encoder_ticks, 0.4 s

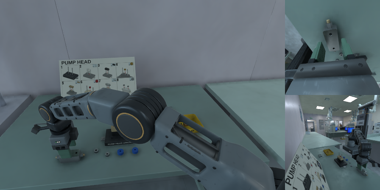R joints -59 60 51 0 69 146, 378 529 54, 0 1 -100, 100 5 0, 48. Torso joints 456. Base. Camera -86 253 544, 87 -3 -49, -5 -100 -2
1378,2731,2625,2049,2833,3707,48,456,0,0,2048

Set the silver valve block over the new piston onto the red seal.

1378,2736,2626,2050,2826,3707,48,456,0,0,2048
